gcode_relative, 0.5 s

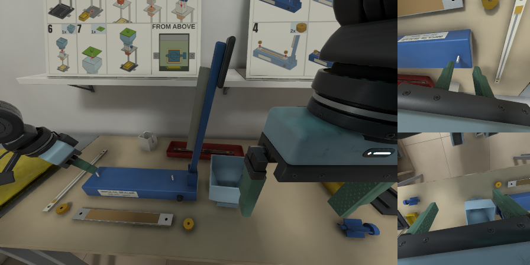R 345 -119 988, 0 0 -100, 0 100 0, 110. L 538 344 843, 31 -20 -93, 41 91 -6, 38. Base. Camera 254 0 1154, 84 0 -54, 0 -100 0

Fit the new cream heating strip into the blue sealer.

T2 G91 G1 X-16.9 Y88.8 Z-19.0 A10.3 B15.7 C18.8 S38.0
